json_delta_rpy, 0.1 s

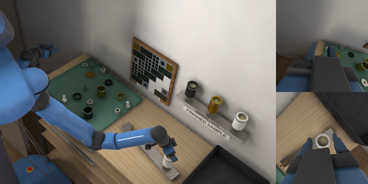R 485 -723 166, 38 -22 -90, -51 -86 0, 70. L 518 272 233, 94 12 -32, 12 -99 0, 42. Base. Camera -368 -1126 1573, 54 42 -73, 68 -73 8

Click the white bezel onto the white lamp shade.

{"right": {"position": {"x": -1.6, "y": 0.3, "z": -4.3}}}
